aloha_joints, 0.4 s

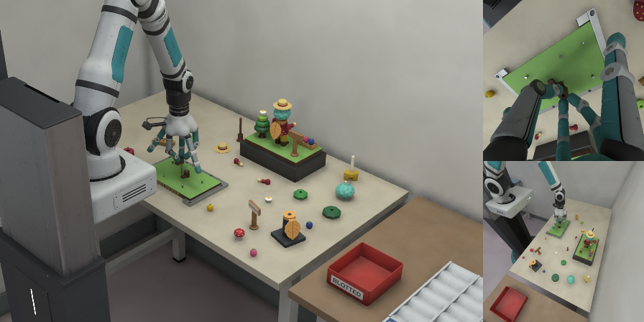R joints -18 28 125 0 27 14, 461 130 77, 0 0 -100, 100 8 0, 13, tips 0 -14 145, 98 -32 141, 9 12 145, -9 12 146, -98 -32 141. Torso joints 710. Base. Camera -803 -1252 1176, 64 57 -51, 67 -74 2
[-0.314, 0.486, 2.177, -0.006, 0.478, 0.239, 0.09, 0.000, -0.014, 0.145, 0.098, -0.032, 0.141, 0.009, 0.012, 0.145, -0.009, 0.012, 0.146, -0.098, -0.032, 0.141, 0.710, 0.000, 0.000, 0.000]

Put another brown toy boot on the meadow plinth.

[-0.311, 0.495, 2.176, -0.001, 0.473, 0.210, 0.00, 0.000, -0.008, 0.141, 0.099, -0.032, 0.141, 0.005, 0.006, 0.142, -0.005, 0.008, 0.142, -0.099, -0.032, 0.141, 0.710, 0.000, 0.000, 0.000]
